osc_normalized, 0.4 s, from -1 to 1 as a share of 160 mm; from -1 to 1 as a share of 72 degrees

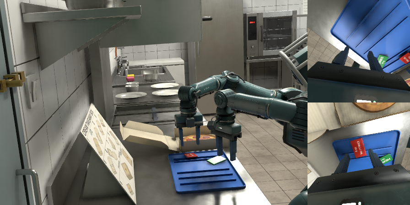R 547 -45 71, 0 0 -100, -100 -5 0, 57. L 446 176 87, 0 -1 -100, 49 -87 1, 56. Base. Camera 746 1438 575, -4 -98 -21, -100 5 -7

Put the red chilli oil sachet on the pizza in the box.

[-0.002, 0.009, -0.320, 0.000, 0.000, 0.042, -0.03, 0.000, 0.000, 0.000, 0.000, 0.000, 0.000, -0.02, 0.000, 0.000, 0.000]
